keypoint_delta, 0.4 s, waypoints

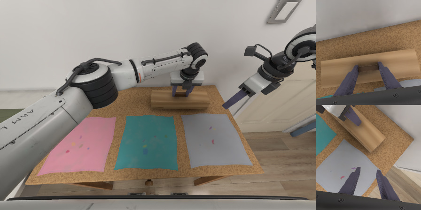R 310 358 312, -11 98 18, 82 -1 57, 49. L 119 418 426, 1 95 31, 100 0 -2, 59. Base. Head 0 50. Camera 1296, 0 77 64, 100 0 0

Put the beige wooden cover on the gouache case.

R500500500 L501500500516500500482500500 E501500
